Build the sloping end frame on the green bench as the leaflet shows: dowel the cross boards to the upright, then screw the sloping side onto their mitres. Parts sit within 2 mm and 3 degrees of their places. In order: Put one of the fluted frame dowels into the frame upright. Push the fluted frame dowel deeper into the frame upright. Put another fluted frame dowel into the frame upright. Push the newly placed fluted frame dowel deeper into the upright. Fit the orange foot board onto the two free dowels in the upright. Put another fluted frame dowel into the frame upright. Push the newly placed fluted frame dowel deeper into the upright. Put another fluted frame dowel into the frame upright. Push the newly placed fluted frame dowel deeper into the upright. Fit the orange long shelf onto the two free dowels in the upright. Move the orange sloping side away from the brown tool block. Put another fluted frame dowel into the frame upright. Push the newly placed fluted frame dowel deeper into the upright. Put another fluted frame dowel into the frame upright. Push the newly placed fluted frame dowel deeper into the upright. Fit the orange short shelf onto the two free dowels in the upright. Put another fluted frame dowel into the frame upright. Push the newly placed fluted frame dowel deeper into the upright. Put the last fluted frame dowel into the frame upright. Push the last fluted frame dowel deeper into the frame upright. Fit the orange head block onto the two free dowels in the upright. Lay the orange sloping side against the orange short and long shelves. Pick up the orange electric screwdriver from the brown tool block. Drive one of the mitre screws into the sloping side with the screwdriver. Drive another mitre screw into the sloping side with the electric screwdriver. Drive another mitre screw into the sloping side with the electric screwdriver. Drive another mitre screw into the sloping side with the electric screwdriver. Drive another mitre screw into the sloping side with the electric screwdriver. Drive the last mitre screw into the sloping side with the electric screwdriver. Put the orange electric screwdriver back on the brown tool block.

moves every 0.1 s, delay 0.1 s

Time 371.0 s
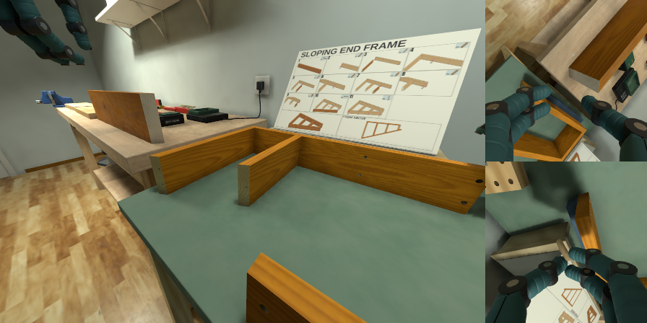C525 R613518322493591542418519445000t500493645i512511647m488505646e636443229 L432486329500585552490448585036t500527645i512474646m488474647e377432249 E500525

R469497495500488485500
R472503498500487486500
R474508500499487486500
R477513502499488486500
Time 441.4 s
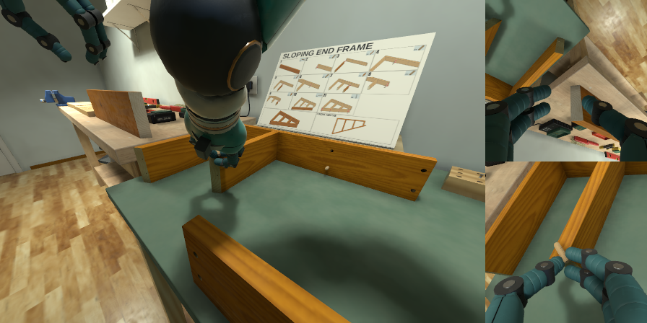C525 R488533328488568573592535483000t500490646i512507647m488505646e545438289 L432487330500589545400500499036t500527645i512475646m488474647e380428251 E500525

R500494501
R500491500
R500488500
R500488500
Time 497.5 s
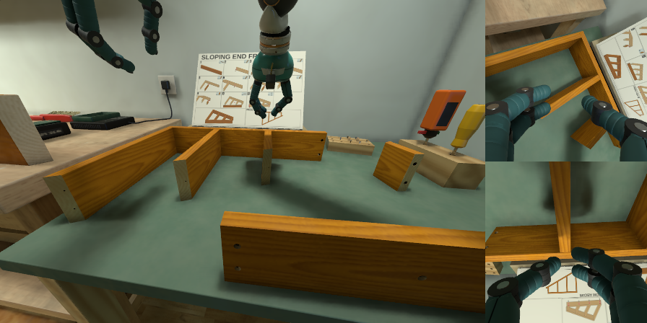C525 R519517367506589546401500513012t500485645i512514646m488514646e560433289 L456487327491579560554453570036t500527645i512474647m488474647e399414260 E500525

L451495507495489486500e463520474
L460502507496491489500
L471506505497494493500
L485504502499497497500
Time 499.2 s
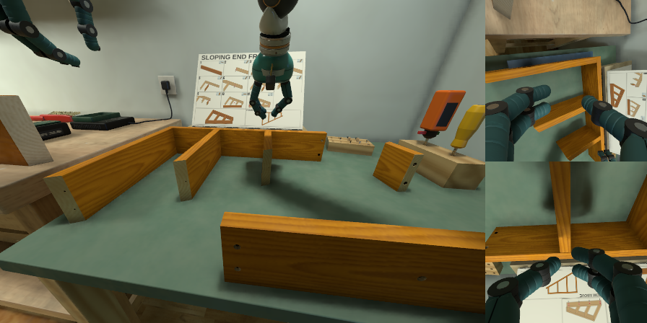C525 R519517367506589546401500513012t500485645i512514646m488514647e560434289 L432486331500585553529450582036t500527645i512474647m488474647e381424248 E500525

L501500500 B502490501
R501500501 B503484501
B504478501
B505474501
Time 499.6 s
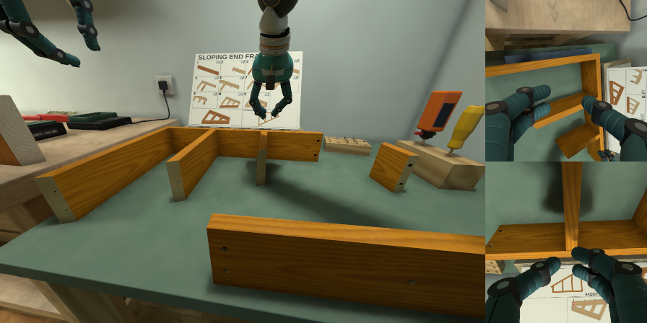C525 R519517367506589546401500513012t500485645i512514646m488514647e559434288 L432486331500585553528450581036t500527645i512474647m488474647e380424247 E500525

B506471501
B507468501
B507465501
B507464501
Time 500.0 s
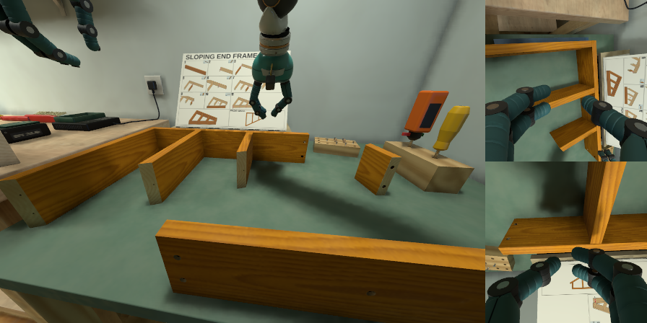C525 R519517367506589546401500513012t500485645i512514646m488514647e558434288 L432486331500585553529450581036t500527645i512474647m488474647e379424247 E500525

B507464501
B507464501
B507465501
B506467501
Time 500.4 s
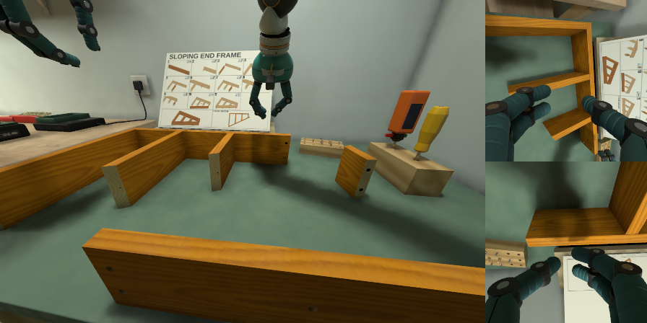C525 R519517367506589546401500513012t500485645i512514646m488514647e558434288 L432486331500585553529450582036t500527645i512474647m488474647e379424247 E500525

B506471501
B505475501
B504479501
B503483501
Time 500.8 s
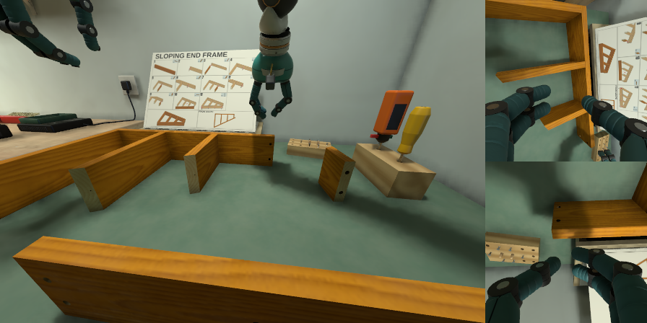C525 R519517367506589546401500513012t500485645i512514646m488514647e558434288 L432486331500585553529450582036t500527645i512474647m488474647e380424247 E500525

B502488501
hold
hold
hold
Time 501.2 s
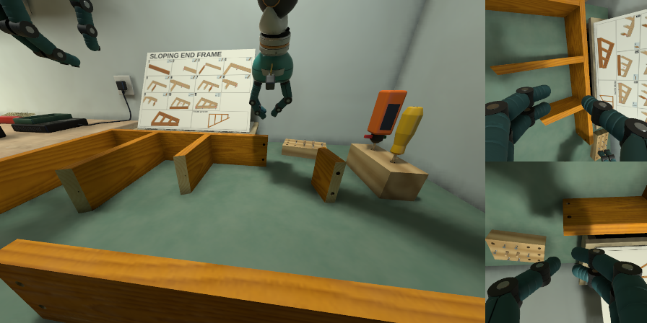C525 R519517367506589546401500513012t500485645i512514646m488514647e559434289 L432486331500585553529450582036t500527645i512474647m488474647e381424248 E500525

hold
hold
R501500500500499500500
R501501498499495498500
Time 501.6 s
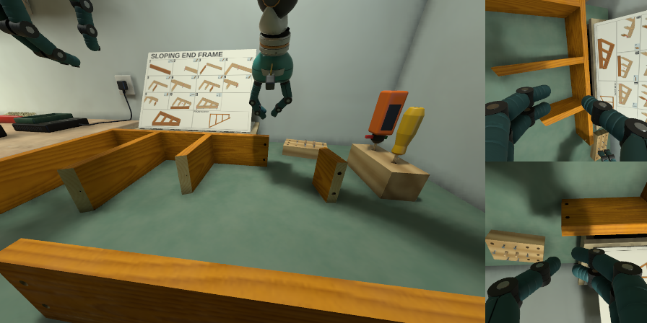C525 R519517367506589546401500513012t500485645i512514646m488514647e559434289 L432486331500585553529450582036t500527645i512474647m488474647e381424248 E500525

R502501495497489496500
R505502493495482494500
R507503491493477492500
R506504490492474491500
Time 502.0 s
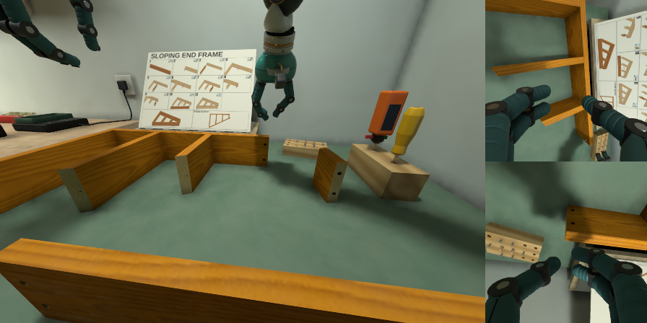C525 R520518365503591542401507492012t500485645i512514646m488514647e563434289 L432486331500585553529450582036t500527645i512474647m488474647e381424248 E500525

R505503490493474491500
R505503490493474491500
R506503490493474491500
R506503491493474491500
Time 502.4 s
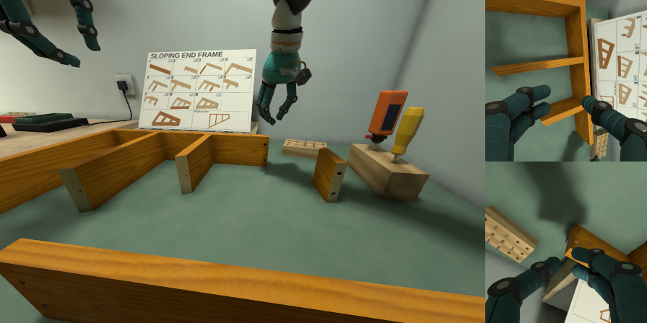C525 R522519360501594533413517454012t500485645i512514646m488514647e568436289 L432486331500585553529450582036t500527645i512474647m488474647e381424248 E500525

R506503491492474491500
R506504490492474490500
R505503490493474490500
R505503490493474491500
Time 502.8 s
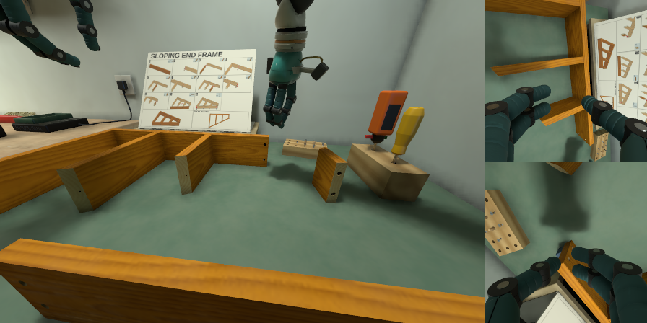C525 R525521356504597523440521423012t500485645i512514646m488514647e570438290 L432486331500585553529450582036t500527645i512474647m488474647e381424248 E500525

R505503490493474491500
R506504490493474491500
R505504490493474491500
R505503490493475491500
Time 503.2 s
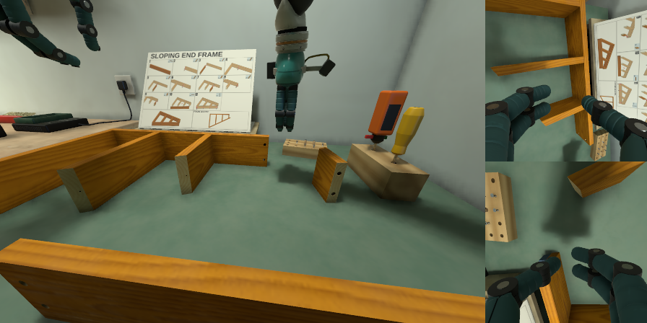C525 R528522351509598515477517404012t500485645i512514646m488514647e570440290 L432486331500585553529450582036t500527645i512474647m488474647e381424248 E500525

R505503490493475491500
R505504490493474490500
R505504490492474490500e494499500
R505504489492474491500e495498500
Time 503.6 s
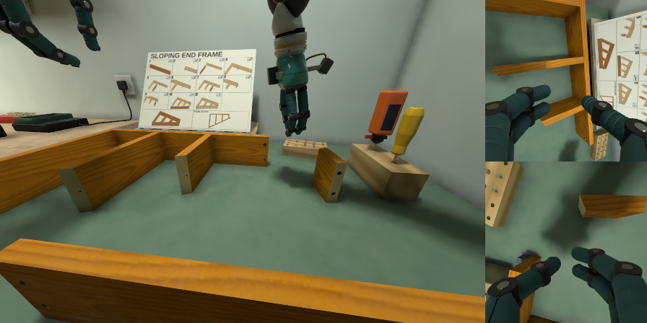C525 R530524347518598510516507402012t500485645i512514646m488514647e569441291 L432486331500585553529450582036t500527645i512474647m488474647e381424248 E500525

R505503489493474491500
R505503490493474491500
R505504490493475491500
R505504489493475491500
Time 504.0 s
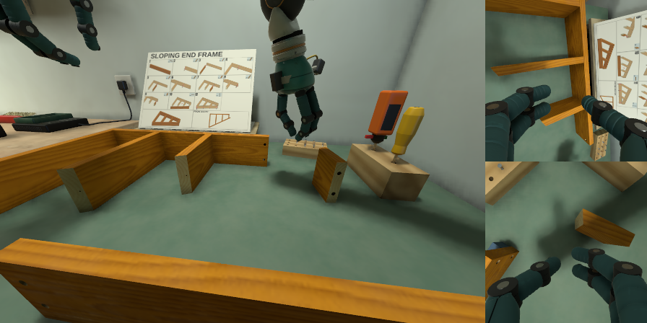C525 R532525342528596508552492415012t500485645i512514646m488514647e568440291 L432486331500585553529450581036t500527645i512474647m488474647e381424248 E500525

R505503490493474491500
R506503491493474490500
R507503493493475490500
R507501497492475491500
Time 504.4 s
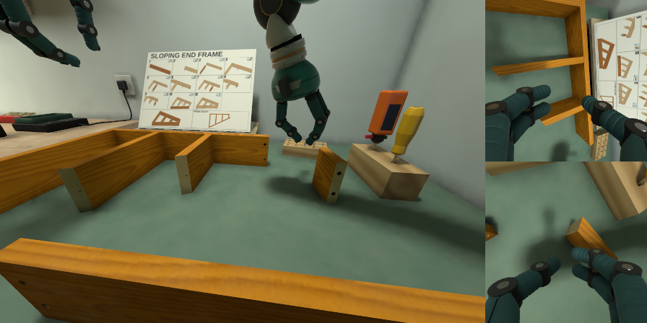C525 R535526338537592511578475443012t500485645i512514646m488514647e567440291 L432486331500585553529450582036t500527645i512474647m488474647e381424248 E500525

R508500502492475491500
R510499508492475490500
R511498513492475490500e493500501
R512497518492475490500
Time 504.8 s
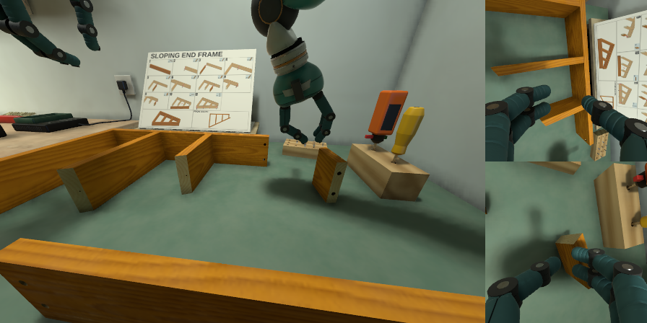C525 R539526340545588516588459478012t500485645i512514646m488514647e566440291 L432486331500585553529450582036t500527645i512474647m488474647e381424248 E500525

R512495522492475490500
R514496524491475489500
R514495525492475489500
R514495524492475489500
